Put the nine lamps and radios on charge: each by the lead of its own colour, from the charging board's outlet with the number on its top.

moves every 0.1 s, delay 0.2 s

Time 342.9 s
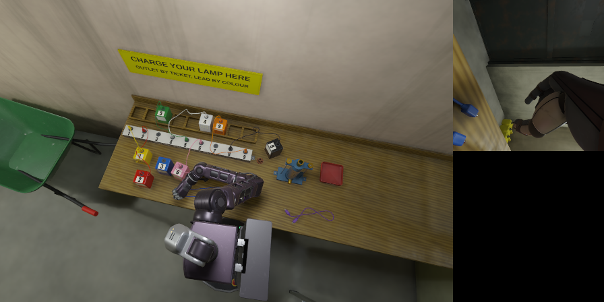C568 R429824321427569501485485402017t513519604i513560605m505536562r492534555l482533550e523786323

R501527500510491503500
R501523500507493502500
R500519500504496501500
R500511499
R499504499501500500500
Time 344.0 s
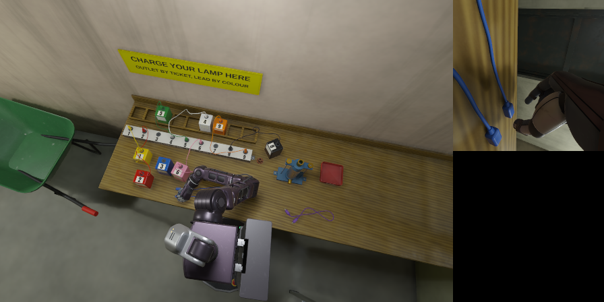C568 R429838321423564500501500400017t513519604i513560605m505536562r492534555l482533550e519789322

R497515500
R498511500500498500500
R499507499
hold
hold
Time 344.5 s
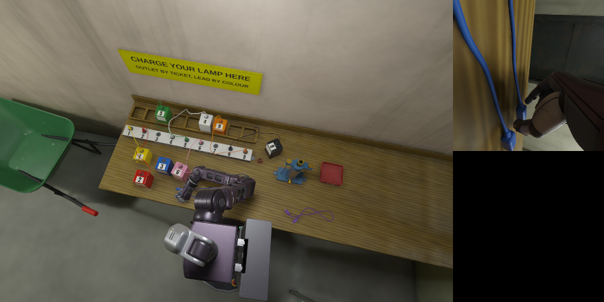C568 R428844322423564496505500400017t513519604i513560605m505536562r492534555l482533550e516791323

hold
Rt500505500i500496500
hold
Ri500496500
Rt500504500i500495500
Rt500504500
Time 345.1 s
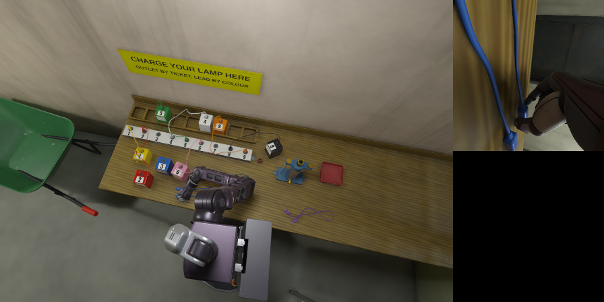C568 R428844322423564496505500400011t513523604i513557605m505536562r492534555l482533550e516791323

Ri500495500
Rt499504500i500495500
Rt499504500i500495500
Rt500501500i500498500
Rt501507497i501492497l500500499
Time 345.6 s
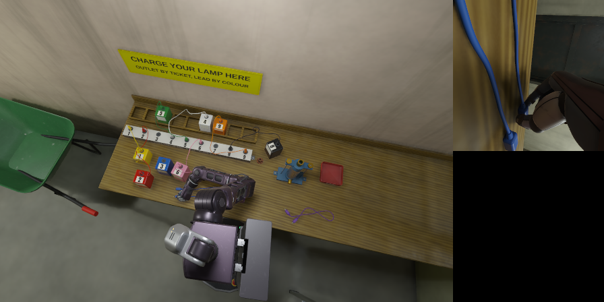C568 R428844322423564496505500400004t512527605i513551606m505536562r492534555l482533550e516791323

Rt502515495i503485494m500500498r500500497l500500498
Rt503521492i504480491m500500497
Ri503482492l500500498
Ri503481492m500500497r500500498l501500498
Rt502520492m500500497r500500498
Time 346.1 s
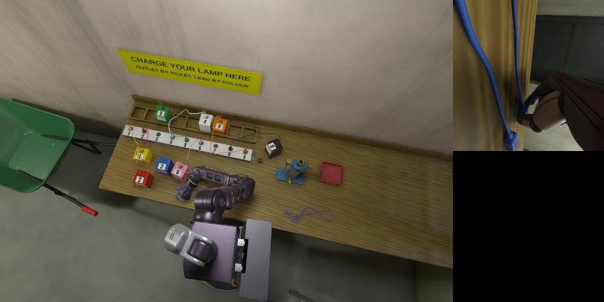C568 R428844322423564496505500400002t513528604i513549605m505536560r492534553l482533548e516791323

Rr500500498l500500498
Rt503519492i498480491m500500497r500500498l500500498
Rt507519493r500500498
Rt510518493m500500497r500500498l500500498
hold
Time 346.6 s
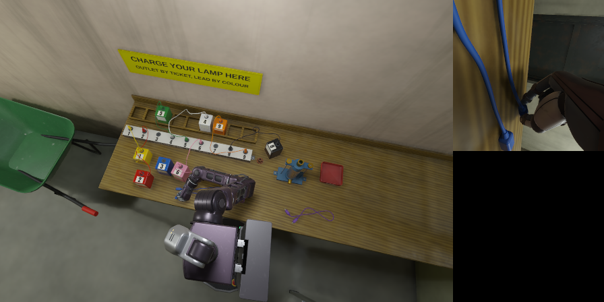C568 R428843321423564496505500400000t508530603i518548605m505536555r492534550l482533545e516791323

Rt511519492i500481491m500501498r500501498l500501498
R499502499
hold
Ri503483493r500501499l500501500
R499498499500501499500
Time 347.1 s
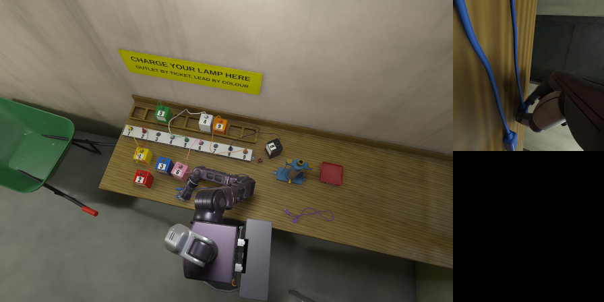C568 R428844322423564496505500400002t515528604i513549605m505537553r492535547l482534543e516791323

R499487499500502498500
R499475499500504496500t503520492i501481491r499501500
R499465498500508492500
R498462498499513488500
R496464499499515486500
